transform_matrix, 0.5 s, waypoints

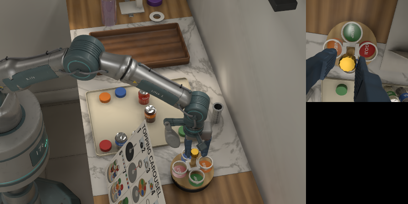R 732 16 147, -1 0 -100, -96 -28 1, 38. Base. Camera 806 -996 1589, -13 63 -76, 97 23 3
matrix: 0.282 -0.959 -0.009 0.732 -0.959 -0.282 0.003 0.016 -0.005 0.008 -1.000 0.147; gripper: 0.038
base: 0.000 0.000 0.000

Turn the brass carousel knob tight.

matrix: 0.972 -0.233 -0.005 0.745 -0.233 -0.972 -0.010 0.005 -0.003 0.011 -1.000 0.147; gripper: 0.000
